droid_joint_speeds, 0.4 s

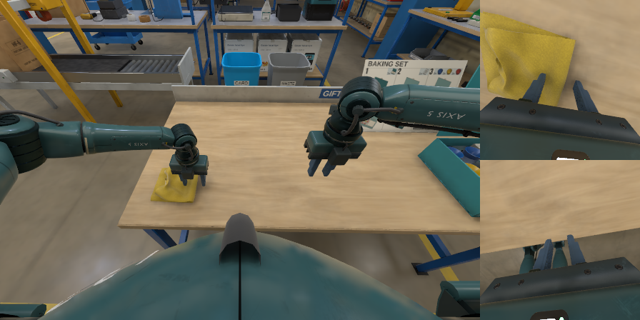R joints 98 54 -103 119 -89 82 -117, 397 -209 176, 1 1 -100, 2 -100 -1, 29. L joints 81 33 -109 90 -99 69 -120, 469 163 18, -1 4 -100, 0 -100 -4, 55. Torso joints 425. Base. Head 0 49. Camera 107 0 550, 66 0 -75, 0 -100 0

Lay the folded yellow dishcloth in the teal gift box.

[0.00, 0.00, 0.00, -0.01, 0.00, 0.00, 0.00, 0.74, -0.03, -0.02, -0.01, -0.04, -0.02, -0.03, -0.01, 0.50, 0.000, 0.000, 0.000, 0.000, 0.00, 0.00]
